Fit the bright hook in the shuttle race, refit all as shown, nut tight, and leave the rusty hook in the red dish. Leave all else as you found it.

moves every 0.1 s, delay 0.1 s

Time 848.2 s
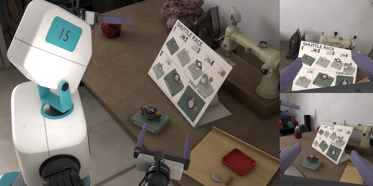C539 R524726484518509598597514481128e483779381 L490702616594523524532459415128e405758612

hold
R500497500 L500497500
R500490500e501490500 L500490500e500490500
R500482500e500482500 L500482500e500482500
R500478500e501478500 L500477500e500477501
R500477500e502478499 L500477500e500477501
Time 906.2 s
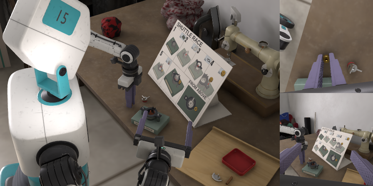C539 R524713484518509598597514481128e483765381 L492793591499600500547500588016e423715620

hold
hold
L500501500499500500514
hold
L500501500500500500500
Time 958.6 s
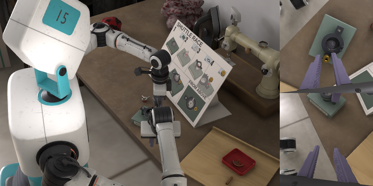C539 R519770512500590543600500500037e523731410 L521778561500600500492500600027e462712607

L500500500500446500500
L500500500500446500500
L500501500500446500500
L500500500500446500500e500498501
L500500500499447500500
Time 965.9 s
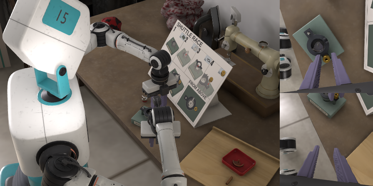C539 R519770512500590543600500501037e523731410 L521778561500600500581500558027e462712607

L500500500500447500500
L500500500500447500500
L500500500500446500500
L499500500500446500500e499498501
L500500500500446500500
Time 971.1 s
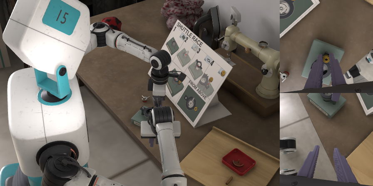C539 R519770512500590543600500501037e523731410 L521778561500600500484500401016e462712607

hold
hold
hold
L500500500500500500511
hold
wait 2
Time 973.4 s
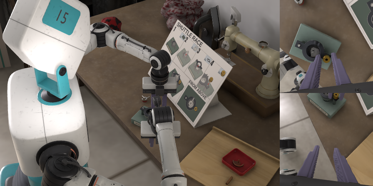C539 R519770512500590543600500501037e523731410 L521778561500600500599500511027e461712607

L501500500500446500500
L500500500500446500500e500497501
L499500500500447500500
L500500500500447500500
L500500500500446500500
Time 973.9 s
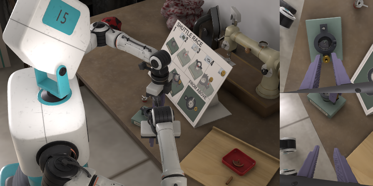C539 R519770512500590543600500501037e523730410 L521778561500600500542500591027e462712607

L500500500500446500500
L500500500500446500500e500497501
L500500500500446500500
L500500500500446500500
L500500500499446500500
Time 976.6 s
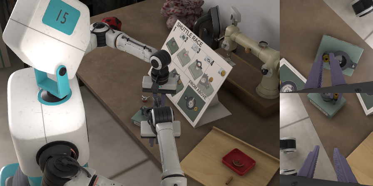C539 R519770512500590543600500501037e523730410 L521778561500600500402500520016e462712607

L500501500500551500500e501497500
L499501500500551500500
L499501500500550500500
L499501500500550500500
L499500500500551500500
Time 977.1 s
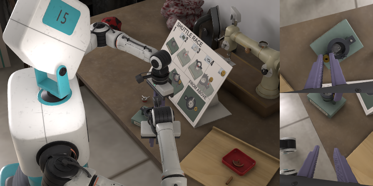C539 R519770512500590543600500500037e523731410 L521778561500600500461500592016e462712607

L499500500500551500500e500497501
L499500500500550500500
L499500500500550500500
L499500501500550500500
L499500501500550500500
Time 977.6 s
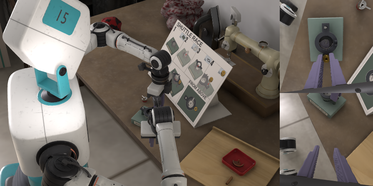C539 R519770512500590543600500501037e523731410 L521778561500600500554500584016e462712607

L499500501500550500500e500497501
L499500501500551500500
L499500501500551500500
L500500501500550500500
L500500501500550500500
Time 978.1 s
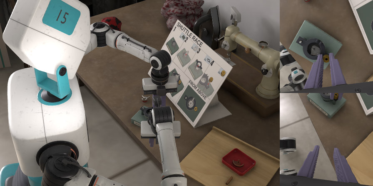C539 R519770512500590543600500501037e523730410 L521778561500600500600500503016e462712607

L500500501500550500500e500497501
L500500501500550500500
L500500501500551500500
L500500501500551500500
L500500501500539500500
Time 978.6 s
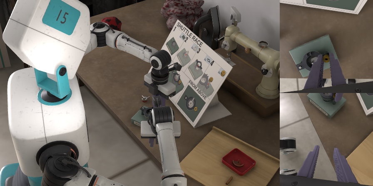C539 R519770512500590543600500501037e523731410 L521779561500600500560500420016e462712607

L500500500500519500500
hold
hold
L499500500500501500515
hold
hold
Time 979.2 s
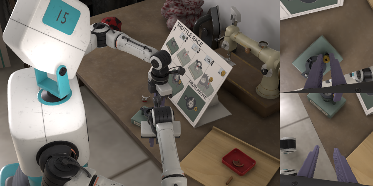C539 R519770512500590543600500501037e523730410 L521779561500600500538500407016e462713607

hold
hold
L501496500
L500492500
L500490500
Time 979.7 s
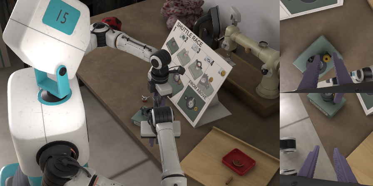C539 R519770512500590543600500501037e523731410 L521777561500600500537500407031e462712607

L500491500
hold
hold
hold
L499494505501499498540
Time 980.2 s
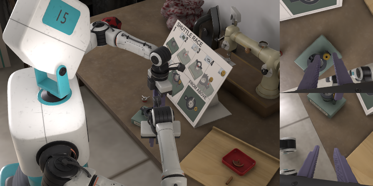C539 R519770512500590543600500501037e523731410 L521775561500600500537500407031e462711607

L496489512502498496540
L491488526503496493540e474492515
L487491539505495490540e460494521
L484495547506495489525e451500522
L484498549506494488500e447503519
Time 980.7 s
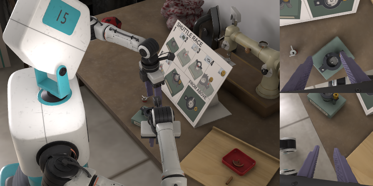C539 R519770512500590543600500501037e523731410 L516770574513599506543500410071e450709614

L483504549506494488500e444504515
L483510547506494489500
L487519538506495491500
L492524527505495492500
L496521515504496494500
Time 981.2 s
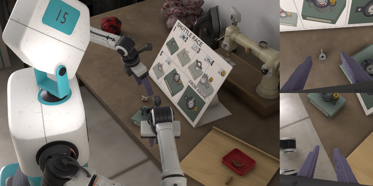C539 R519770512500590543600500501037e523731410 L508776598531593519553500415075e422711620

L498516506503498496500
L500509501
L500503500
hold
hold
L500505500500501500460
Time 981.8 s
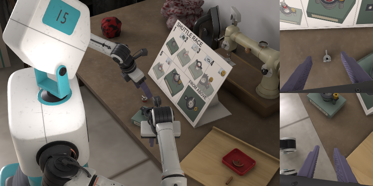C539 R519770512500590543600500501037e523731410 L507781601535591523555500416075e417713620

L500510500500501500460
L499512500500501500460
L500512500500501500462
L500511500
L500509500
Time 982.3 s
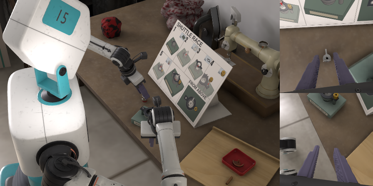C539 R519770512500590543600500501037e523731410 L507786601536591523554500416035e417714620

L500505500
hold
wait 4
L500500500500500500471
hold
hold
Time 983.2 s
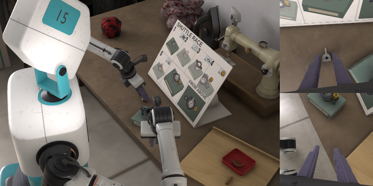C539 R519770512500590543600500501037e523731410 L507789601536591523554500416029e418715620

hold
hold
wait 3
L500492500
L500483500500499500500
L500471498500496500500
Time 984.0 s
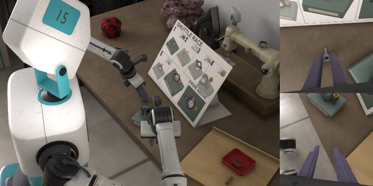C539 R519770512500590543600500501037e523731410 L507787601536591523554500416020e417715620

L501462495500492500500
L502458486500490500500
L504461476500489501500
L506471465500488501500e546489494
L508482457500488500500e553489490
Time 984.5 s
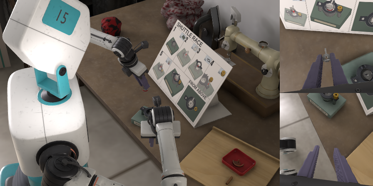C539 R519770512500590543600500501037e523731410 L508768595532591527565500424020e425711620

L508492454500489500500e556491484
L508500453500490501500
L507507459500490500500
L505512468499492500500
L503514482499495500500
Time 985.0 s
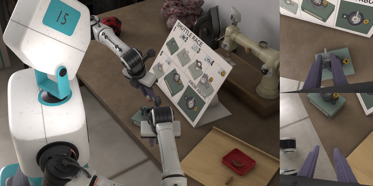C539 R519770512500590543600500500037e524731411 L512764571525591534580501440020e455707611

L501514493500497500500
hold
L500502500
hold
hold
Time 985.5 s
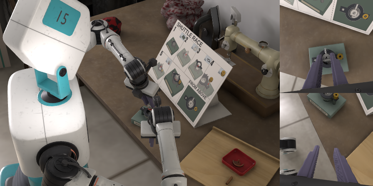C539 R519770512500590543600500501037e524731411 L513769566523591535583500444020e461710608

L500502500
L500504500
L500505500
L500504500
L500504500
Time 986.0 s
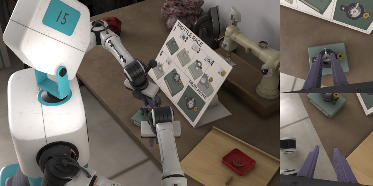C539 R519770512500590543600500501037e524731411 L513771566523591535583501444020e460710608

L500504500
L500503500
hold
hold
hold
L500504500
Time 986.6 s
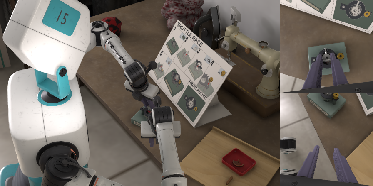C539 R519770512500590543600500501037e524731411 L513772566523591535583500444020e460711608

L500507500
L500508500
L500507500
L500504500
L500502500
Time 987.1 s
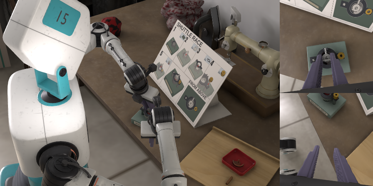C539 R519770512500590543600500501037e524731411 L513776566523591535583500444020e460713608

hold
hold
L500502500499500500510
L500502500499500500509
hold
hold
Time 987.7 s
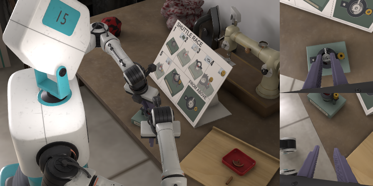C539 R519770512500590543600500501037e524731411 L513776566524591535583500444020e460713608

hold
hold
L500496500
L500489500
L501482500500504500500
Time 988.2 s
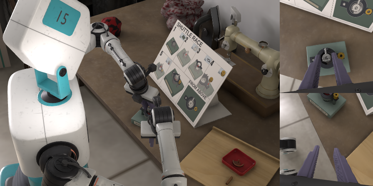C539 R519770512500590543600500501037e524731411 L513775566524591535583500444029e460713608

L502477500501510500500
L502475500500515500500
L502474500500517500500
L503474502500516500500
L505475504500516500500
